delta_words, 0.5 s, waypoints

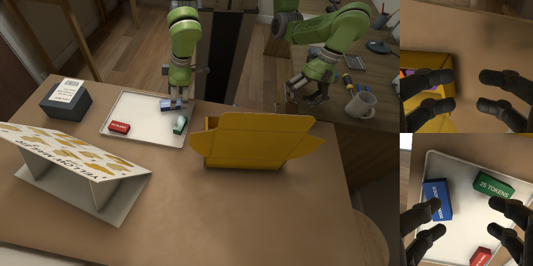R -50 538 510, -11 99 -3, 15 -1 -99, 54, tips 18 -36 146, 18 34 147, -18 34 146, -18 -34 147. L 367 511 488, -18 95 -25, 98 17 -6, 24, tips 18 20 130, 18 -20 130, -18 -19 130, -18 20 131. Base. Camera 642, 5 82 56, 100 -6 0

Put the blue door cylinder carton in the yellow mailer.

R left 28 down 15 away 51 ccw 4 tipleft 3 open 6t500498500i500504500m500504500r500496500 L right 0 tipaway 0 close 1t500499500i500500500m500501500r500501500 B500500500
